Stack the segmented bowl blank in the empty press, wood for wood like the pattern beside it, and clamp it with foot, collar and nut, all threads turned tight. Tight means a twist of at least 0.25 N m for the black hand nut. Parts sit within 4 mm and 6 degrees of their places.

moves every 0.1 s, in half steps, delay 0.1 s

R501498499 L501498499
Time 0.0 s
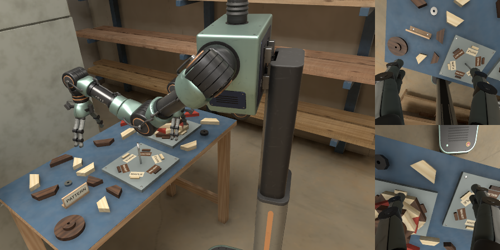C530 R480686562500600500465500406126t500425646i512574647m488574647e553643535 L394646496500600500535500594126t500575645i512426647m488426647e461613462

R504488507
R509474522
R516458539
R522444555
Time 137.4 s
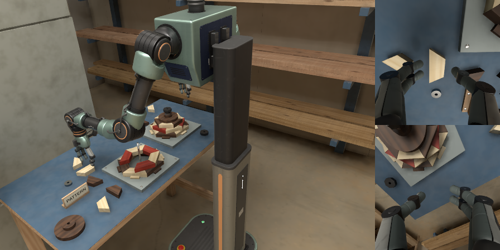C530 R488673645500600500461500592047t500467646i512532647m488532647e556638611 L369702529500600500576499435055t500536646i512464647m488465647e436637487

L501526499
L501538499
L501544499t500496500i500505500m500505500
L503534500t500492500i500507500m500507500
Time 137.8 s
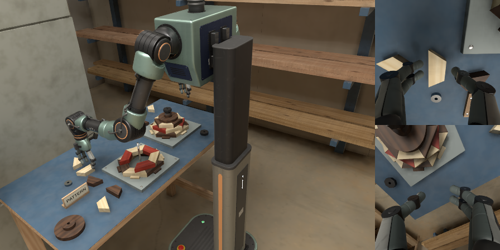C530 R488673645499600500461500592047t500467646i512532647m488532647e556638611 L369709528500600500576500435055t500536646i512464647m488465647e436637489

L501520501t500496499i500503499m500503499
L501508499t500497500i500503500m500503500
Lt500495500i500505500m500505500
Lt500496500
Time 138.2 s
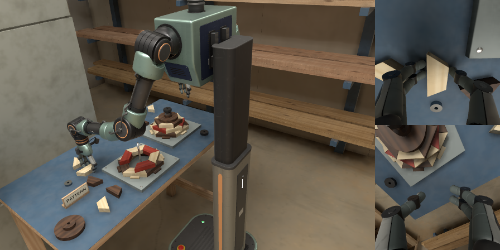C530 R488673645499600500461500592047t500467646i512532647m488532647e556638611 L369713529500600500576500435044t500531645i512470647m488470647e436637490

L501498499t500496500i500505500m500505500
Lt500497499m500503499
Lt500494499i500504499m500504499
L501496499t500491497i500506498m500506498
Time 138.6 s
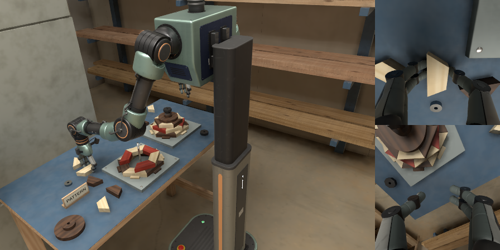C530 R488673645500600500461500592047t500467646i512532647m488532647e556638611 L369713529500600500576500435037t500528645i512473647m488474647e436637490

L501480499500498500500
L506462497500492500500t500491497i500507498m500507498
L523442496500470500500t500491498
L544428493500444500500
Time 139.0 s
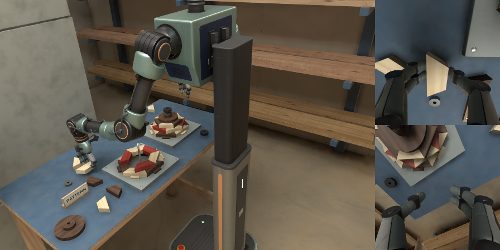C530 R488673645500600500461500592047t500467646i512532647m488532647e556638611 L372703528500600500585500448036t500527645i512474646m488474646e438638486

L569438484500424500500
L585454478500412500500
L592468477500406500500
L590480478501404499500
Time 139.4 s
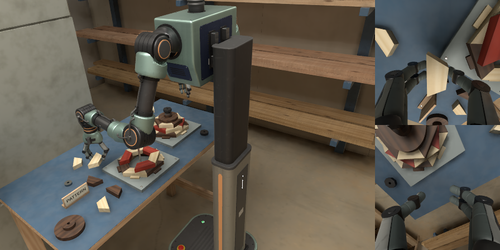C530 R488673645500600500461500592047t500467646i512532647m488532647e556638611 L388695524499600500600501503036t500526645i512474646m488474646e451639475

L595490480501404499500
L597498480501406499500
L590504484500420497500
L577508490499440499500
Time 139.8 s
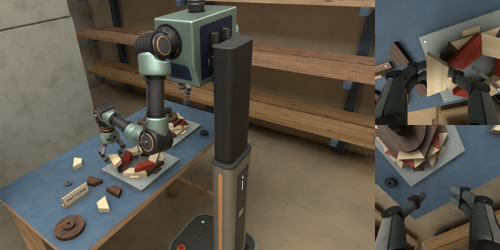C530 R488673645500600500461500592047t500467646i512532647m488532647e556638611 L408694520500600500576500565036t500527645i512474646m488474646e468639467

L558510493500460500500
L537510496500478500500
L519506497499490499500
L504502499
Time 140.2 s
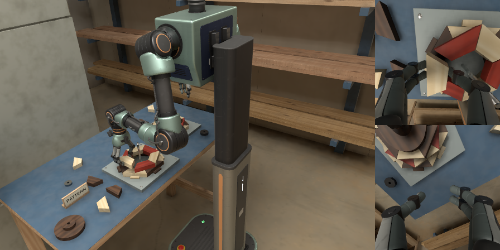C530 R488673645499600500461500592047t500467646i512532647m488532647e556638611 L417696519500600500561501580036t500527645i512474646m488474646e477638467

L501500499
hold
hold
L501508501501500499500
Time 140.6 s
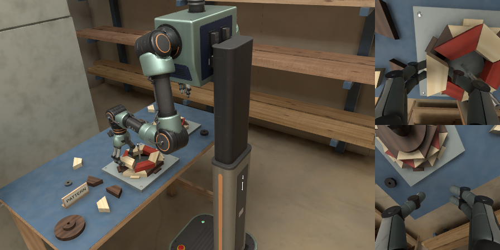C530 R488673645500600500461500592047t500467646i512532647m488532647e556638611 L417696519500600499561500580036t500527645i512474646m488474646e477638468

L501520501500500497500
L503522503
L505520506
L505518506
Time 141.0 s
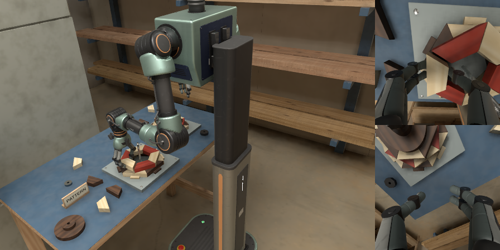C530 R488673645500600500461500592047t500467646i512532647m488532647e556638611 L418701520501600499561500580036t500527645i512474646m488474646e478639470

L505512506
L504508502
L503504500
hold
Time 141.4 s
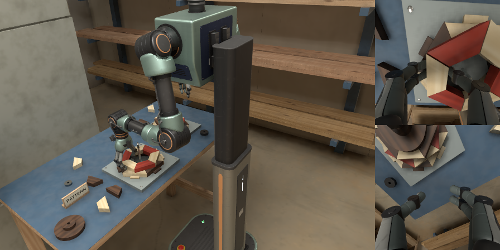C530 R488673645499600500461500592047t500467646i512532647m488532647e556638611 L418703521501600499561500580035t500526645i512474646m488474646e479639472

hold
Lt500496499i500503499m500504499
L501500499500498500500t500499500i500501500m500500501
Lt500502500i500499500m500498500
L501498499500500500500t500503500i500497500m500497500
